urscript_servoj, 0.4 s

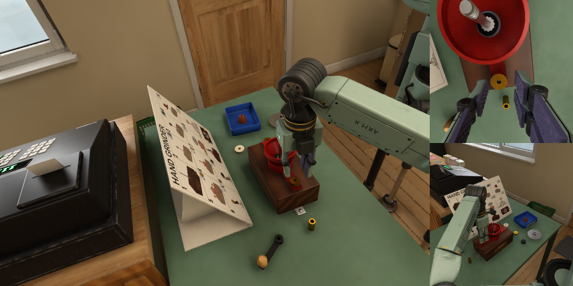R joints -53 107 65 113 64 105 43, 619 -55 140, 0 0 -100, -94 35 0, 34. Torso joints 557. Base. Camera 915 273 672, -23 -69 -69, -87 46 -17
servoj([-0.9208, 1.8722, 1.1308, 1.9669, 1.1101, 1.8300, 0.7516])
rq_move(183)
set_torso([0.557])
set_base([0.000, 0.000, 0.0000])

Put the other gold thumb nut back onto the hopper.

servoj([-0.8556, 2.0027, 1.0246, 2.0061, 0.9319, 1.8270, 0.5246])
